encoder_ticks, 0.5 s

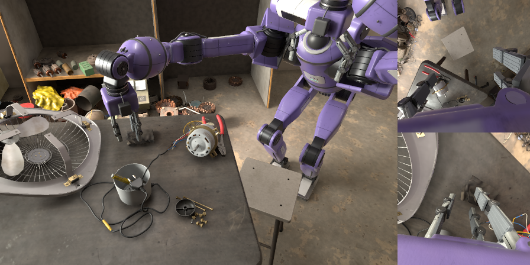R joints 132 60 -58 38 77 -107 -59, 832 -335 773, 0 0 -100, -91 42 0, 43. L joints 168 71 -69 106 -48 115 -97, 479 92 1006, 0 0 -100, 0 100 0, 128. Torso joints 106. Camera 1259 302 1433, -58 -46 -67, -62 78 0
3553,2726,1390,2478,2922,836,1382,43,3959,2859,1266,3249,1503,3360,942,128,106

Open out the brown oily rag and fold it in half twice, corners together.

3522,2713,1396,2469,2926,851,1337,43,3959,2859,1266,3249,1502,3360,942,128,106
